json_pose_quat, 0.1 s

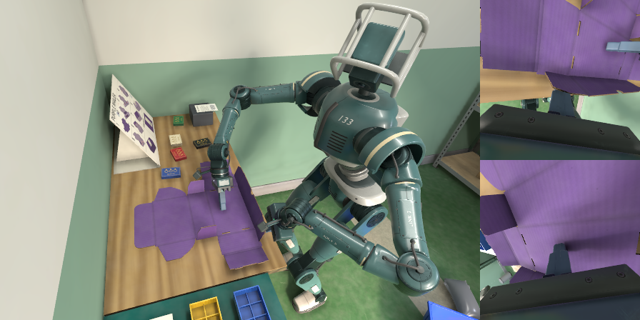R 494 -6 15, 2 49 -87, 0 -87 -49, 0. L 384 154 45, 19 -43 -88, -10 -90 42, 0. Base. Camera 697 683 832, -27 -73 -63, -95 30 6
{"right": {"position": [0.494, -0.006, 0.015], "rotation": [0.253, -0.967, 0.002, -0.012], "gripper": 0.000}, "left": {"position": [0.384, 0.154, 0.045], "rotation": [0.221, 0.969, -0.026, 0.105], "gripper": 0.000}, "base": [0.000, 0.000, 0.000]}

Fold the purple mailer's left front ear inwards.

{"right": {"position": [0.491, -0.007, -0.003], "rotation": [0.244, -0.970, 0.001, -0.004]}, "left": {"position": [0.417, 0.153, 0.041], "rotation": [0.216, 0.971, -0.026, 0.102]}}
